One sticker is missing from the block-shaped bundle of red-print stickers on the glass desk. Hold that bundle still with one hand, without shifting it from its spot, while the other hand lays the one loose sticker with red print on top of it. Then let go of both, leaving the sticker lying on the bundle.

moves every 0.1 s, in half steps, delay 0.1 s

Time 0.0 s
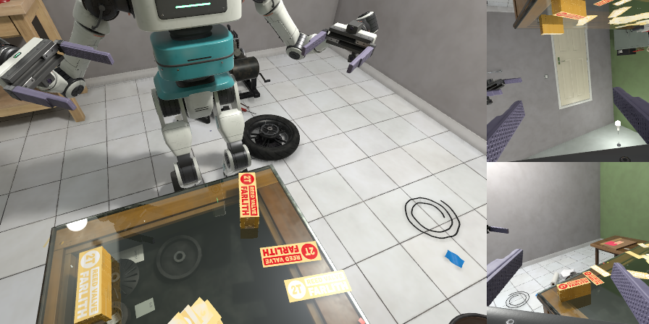C548 R423567367596507472471521407128e351611443 L557578414435507424576505435128e559611515

hold
Re483488509
Re458466521
Re446450526
Re448446526
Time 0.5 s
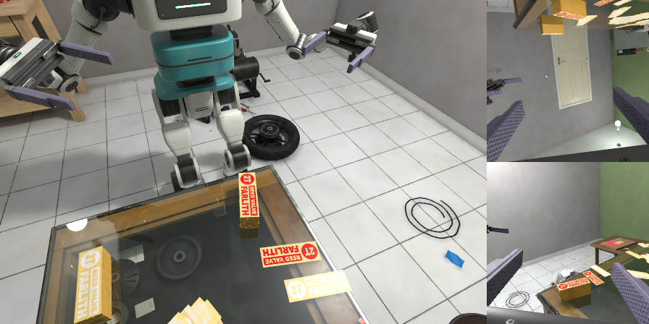C548 R423567367596507472471521407128e343604446 L557578414435507424576505435128e559611515

Re452444522
Re456442519
Re461442517
Re465444513
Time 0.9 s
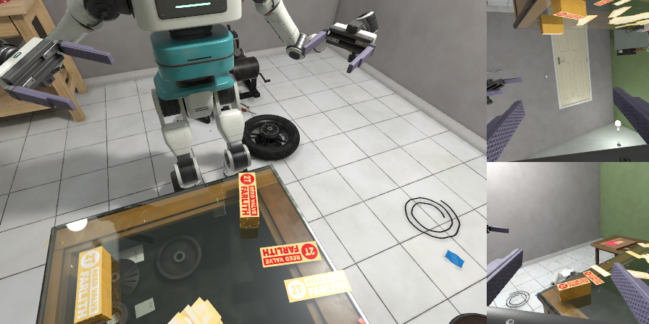C548 R423567367596507472471521407128e334592451 L557578414435507424576505435128e559611515

Re469444510
Re475452508
hold
hold
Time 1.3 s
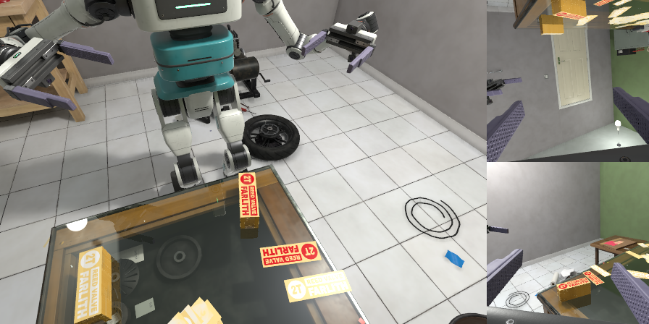C548 R423567367596507472471521407128e329582452 L557578414435507424576505435128e559611515

hold
R507512489500506498495 L495508484498500494483
R516526475500512494489 L491518465497502488467
R526546456501522490500 L487528441498502480500
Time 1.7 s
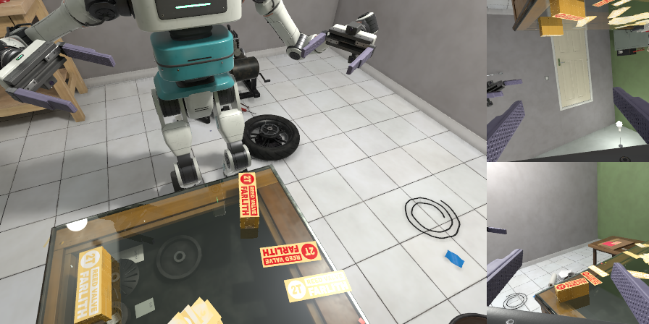C548 R425570364594505467467522408128e329584452 L555580410435509425576501434128e560611513

R533562442501530488484 L480538424496502472460
R535572437503534488500 L477542414495502467460
R533576436505534486495 L477544408495502465460
R533580440507534487500 L477546408495502465474
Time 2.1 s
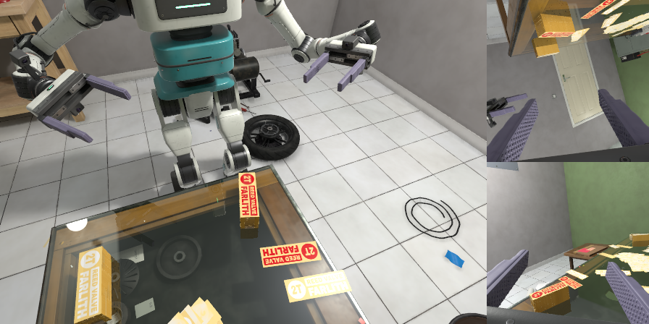C548 R432584351584497447449528418107e334592450 L551589392436521426572482433068e565609502

R532584446507534489494 L477546408495502465477
R536588453511534493500 L477546406495502465500
R539592461515532493495 L477546406493502465484
R546592472516530497500e545540469 L477546408493502465500
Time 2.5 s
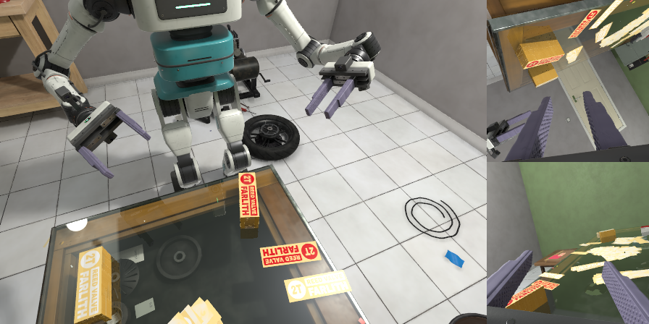C548 R440603341568496427434538435096e344605446 L546599372441534426563461432028e566608487

R555590484518526499495e541532459 L477544408495502463484
R566582499522520506500e535518443 L479544406495502463500
R575570514525514510494e535512435 L477546406495502465488
R584556531525506516500 L477544408493502465500
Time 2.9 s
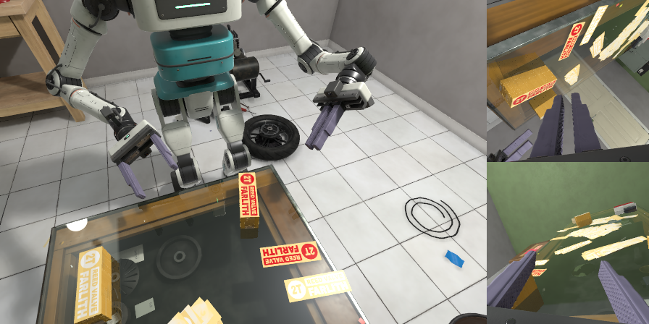C548 R454620340556509417423544453085e353611436 L541608351450545426548444433000e563605470

R587544545524500522495 L477544410493502465500
R588528553520498528500 L479544414495502465500
R588516559516496529500 L480544418495502463500
R588506561512494531500 L480544422493502463500
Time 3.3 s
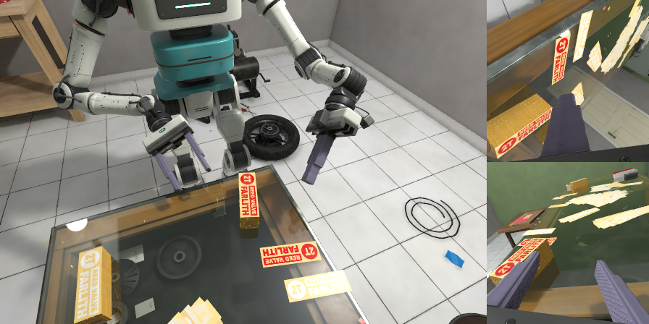C548 R474627351552531420416535459080e366615424 L536618333461554425530430435000e557602455

R586502555505496535500 L482544426493502463500
R583502543497504534500 L483544432493502463500
R576504530490512529500 L485544437495502465500
R563508515484520521500 L484544443495502465500
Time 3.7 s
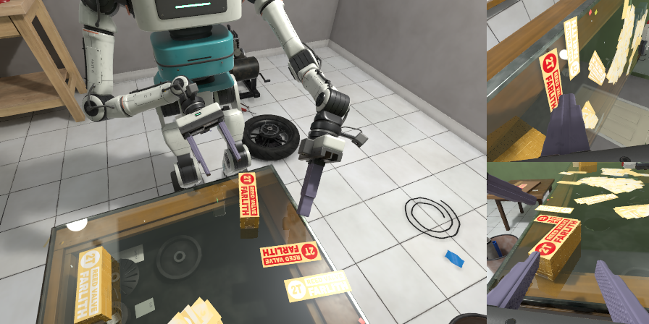C548 R491627361540541418409513461080e392621420 L533627318474559423508422438000e549598444

R550514504479524514500 L484544445495502467500
R538520501477526508500 L488546453494500471500
R528524498478528504500 L491544461496500480500
R520526500480528500500 L494536475499500490500
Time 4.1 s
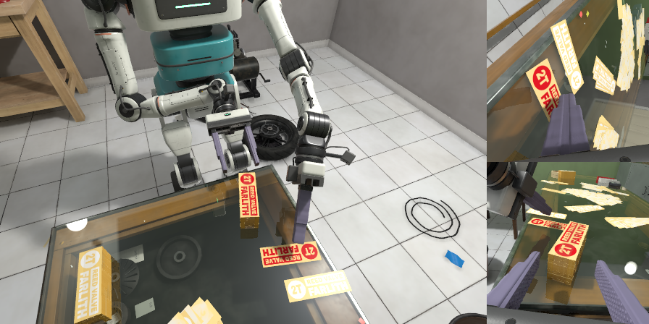C548 R500631361520529406402501480080e413623425 L530637308485560422491420440000e540594436

R514526503480526498500 L497524488498500496500
R508522505484520499500 L498514496
R506516502490514499500
R502508500
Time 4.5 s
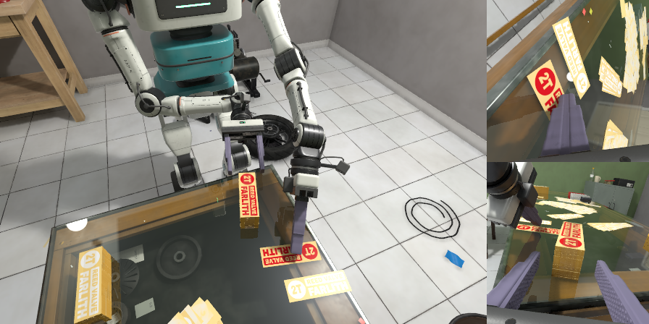C548 R503636362504517402400500495080e425621430 L530640306486560421489420441000e537593434

hold
hold
hold
hold
L500504500
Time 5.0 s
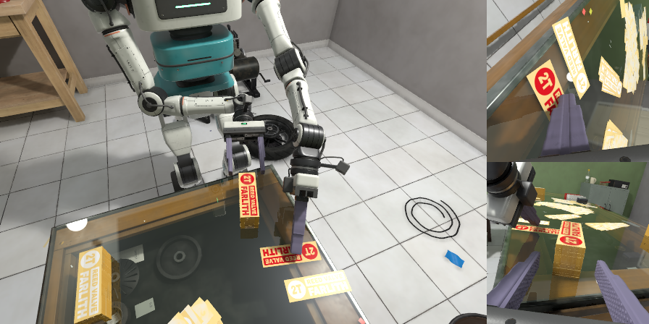C548 R503636362504517402400500496080e425621430 L530640306486560421490420441000e537593434

L500506500
L500508500
L500510500
L500510500
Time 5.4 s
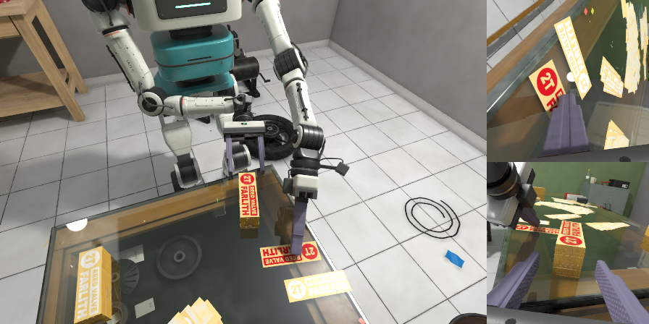C548 R503636362504518402400500496080e425621430 L530642306486560421490420441000e536593434

L498506500
L498506500
L500510500
L500514500502500500500
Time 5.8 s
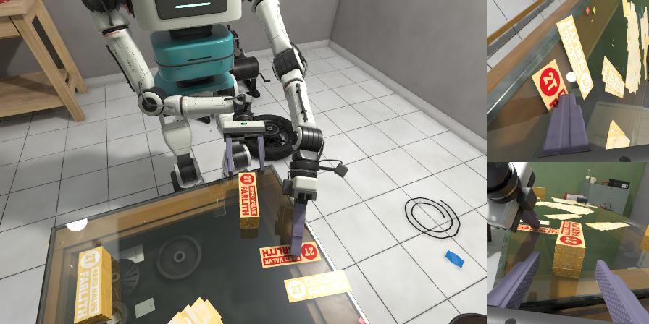C548 R503636362504518402400500496080e425621430 L529642306486559421490419442000e536593433

L500502500502500500500
hold
hold
hold
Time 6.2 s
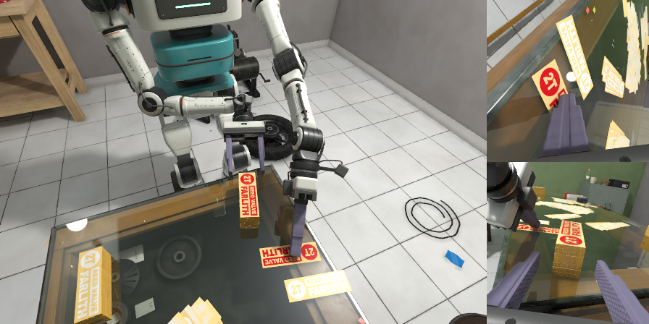C548 R503636362504518402400500496080e425621430 L529642306486560421490420441000e536593433

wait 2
R500502494500500500497 L500504502502500500500
R499504488 L502506502
R500508480 L501506508506496498500
R500512474500500500490 L503506514510488499500
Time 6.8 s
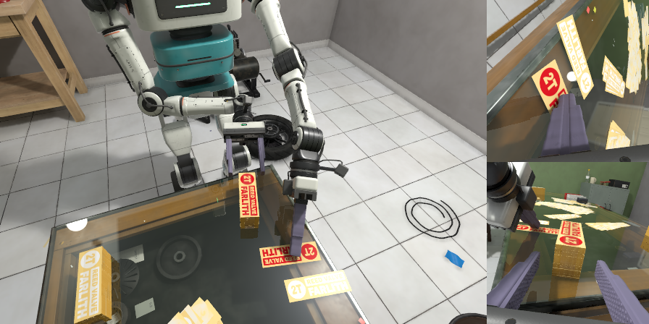C548 R503637360504518402400500496077e425621429 L530642306486560421490420441000e536593433

R500512470 L506508525514480499500
R500512470500500500497 L509508535516474499500
R500510476 L513508541518470499500
R501506486 L513508541520468500500
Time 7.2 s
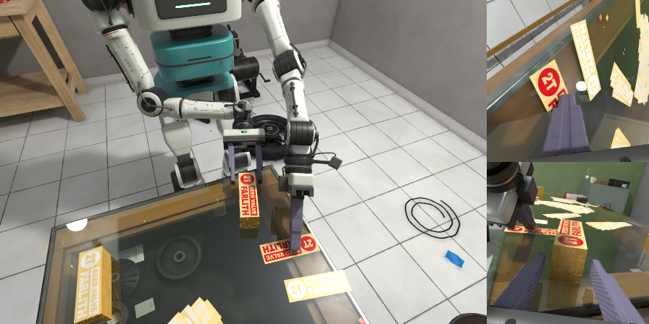C548 R503639354504517402400500496065e426620427 L531643311499568426499426432000e537596436

R500504494 L511506543522466502500
R500502498502500500477 L509506543520466502500
L507506543520468504500
R500500500500500500500 L505506544520468506500
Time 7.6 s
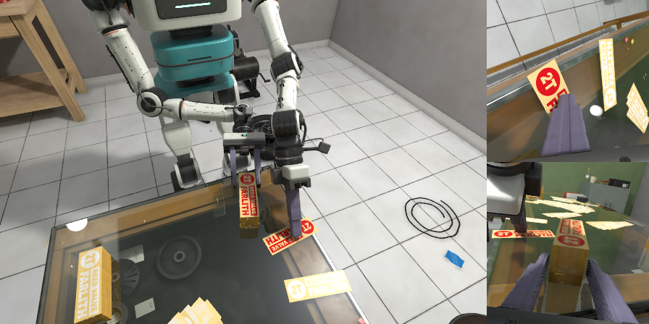C548 R503640353504518402400500496044e426620426 L533643320514577438517436425000e534597436

L505506544520468506500
L505506544520468506500
L502506546519468508500e491488489
L502506546517468509500
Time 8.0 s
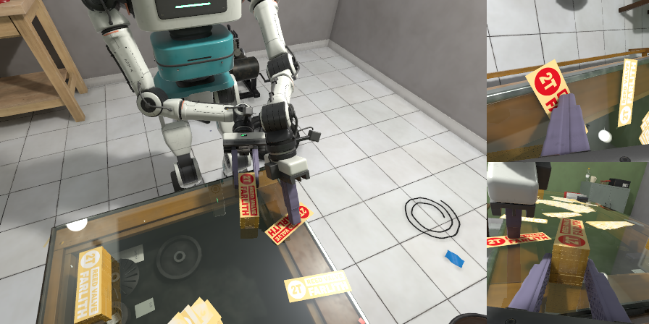C548 R503640353504518402400500496045e426620426 L533643329523585453538448424000e531596434

L502506548515468509500
L498506552511466507500
L496504554510464505500
L496504556508464505500
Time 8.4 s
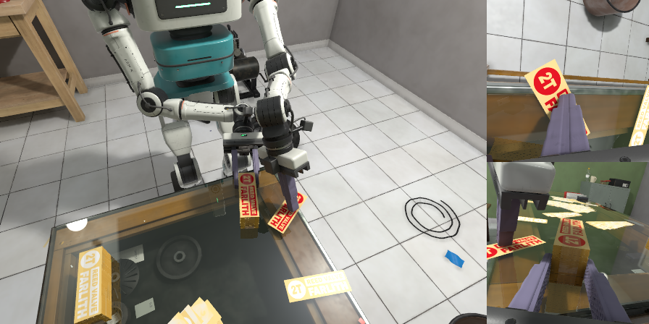C548 R503640353504518402400500496045e426620426 L533643340528590467558457431000e529597434

L494504556504464502500
R500500500 L494504554502464500500
L495504542502472500500
L496502530502482500500
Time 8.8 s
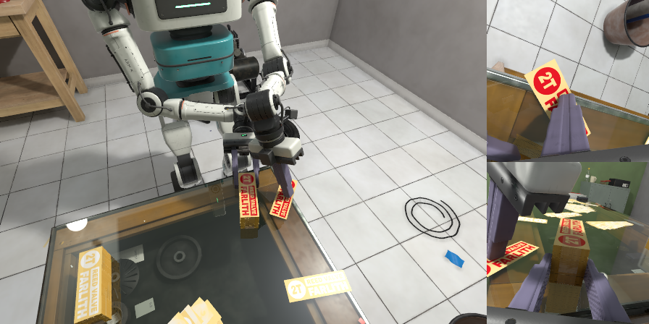C548 R503640353504518402400500496045e426620426 L532644351534591477575459448000e527601437

L497496516502490500500
L504486504500498500510
L526474498498508502506
L550470498494516506508e553502518
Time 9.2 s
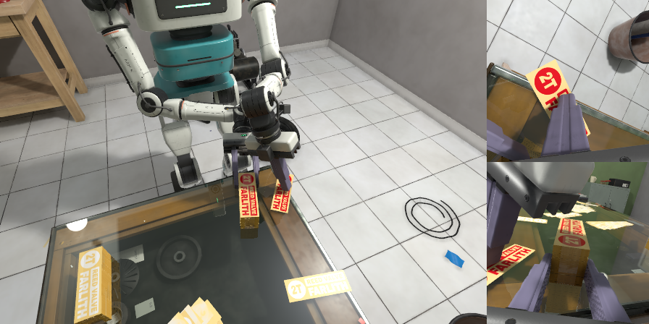C548 R503640353504518402400500496045e426620427 L532642354534591478577459451000e528602438

L570478497489526509500
L579488496487532511500
L575494496485534511500
L566494497485534509504
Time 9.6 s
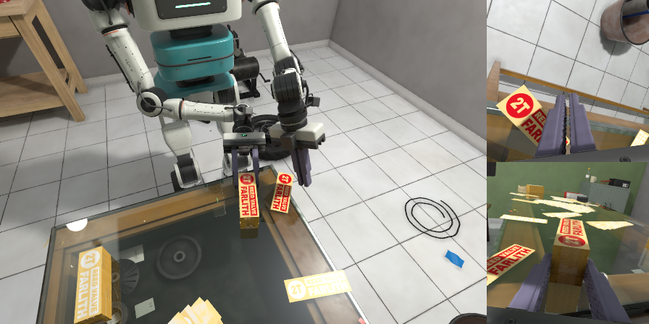C548 R503640353504518402400500496045e426620427 L547637353522591465569460440006e543605447

L554496498483534509500
L546498498481532509503
L536498499481532509500
L526498500481532509500
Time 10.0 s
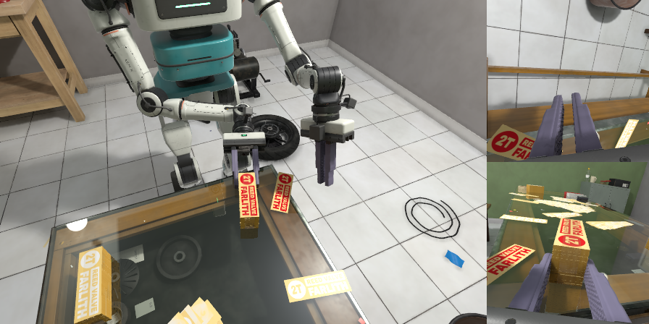C548 R503640353504517402400500496045e426620426 L559637353506586450555455429013e553607457

L518498499479532506500
L512500501477532506505e527508544
L506502504477530506500
L500502506475530506500
